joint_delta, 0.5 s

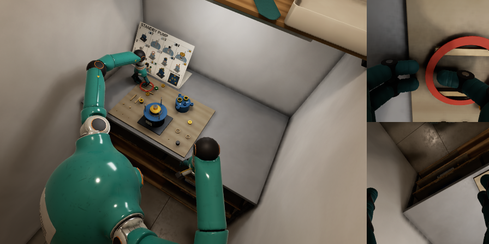R joints -5 140 77 104 -39 104 154, 325 -180 358, 0 0 -100, 0 100 0, 126, tips 0 -75 146, 12 74 147, -12 74 147. L joints 89 98 -87 64 -67 73 -78, 462 641 16, 1 -1 -100, 48 -88 1, 19, tips 0 19 130, 12 -18 130, -12 -18 130. Torso joints 400. Base. Camera 72 -377 1145, 36 45 -82, 87 -49 11

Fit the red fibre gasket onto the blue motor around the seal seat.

L500500500500500500500485t500493499i500509500m500509500 B500500500
